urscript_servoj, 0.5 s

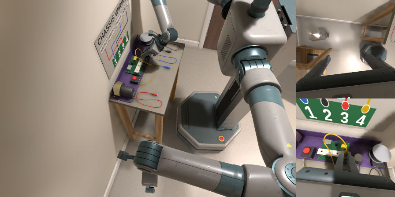R joints 103 21 -129 134 -137 85 -41, 554 -141 923, 62 -16 -77, -26 -97 -1, 14. L joints -9 107 10 102 107 -86 14, 461 595 1096, 0 0 -100, 0 -100 0, 128. Torso joints 728. Base. Camera 432 701 1874, 7 -48 -88, -100 -5 -5
servoj([1.7947, 0.3654, -2.2534, 2.3385, -2.3862, 1.4845, -0.7160]) # right
rq_move(226) # right
servoj([-0.1656, 1.8733, 0.1716, 1.7794, 1.8625, -1.5073, 0.2503]) # left
rq_move(0) # left
set_torso([0.728])
set_base([0.000, 0.000, 0.0000])

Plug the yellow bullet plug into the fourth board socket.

servoj([1.7492, 0.3284, -2.2875, 2.3439, -2.4714, 1.5614, -0.6609]) # right
rq_move(255) # right
servoj([-0.1761, 1.8785, 0.1764, 1.7760, 1.8660, -1.5027, 0.2491]) # left
